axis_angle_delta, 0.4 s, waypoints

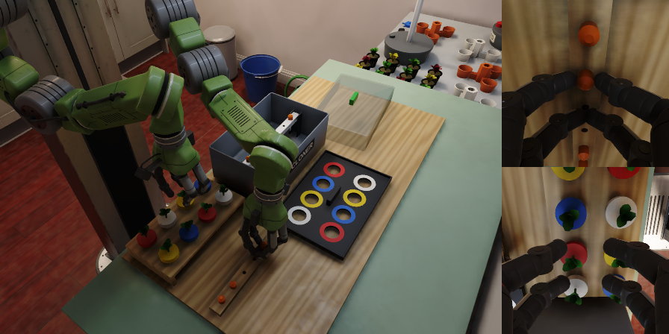R 412 -122 166, 0 0 -100, -100 0 0, 30, tips 18 -23 147, 18 23 147, -18 23 147, -18 -23 147. L 581 -79 40, 0 -21 -98, 100 0 0, 14, tips 18 14 147, 18 -15 147, -18 -5 146, -18 7 146. Base. Camera 857 -464 774, -43 56 -71, 82 58 -3

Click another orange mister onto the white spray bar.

right position: 0.0 0.0 0.0; gripper: 3.0; thumb: 0.0 0.0 0.0; index: 0.0 0.0 0.0; middle: 0.0 0.0 0.0; ring: 0.0 0.0 0.0
left position: -0.8 1.9 4.3; gripper: 0.0; thumb: 0.0 -0.5 -0.2; index: 0.0 0.8 -0.2; middle: 0.0 0.6 -0.3; ring: 0.0 -0.6 -0.2
base: 0.0 0.0 0.0
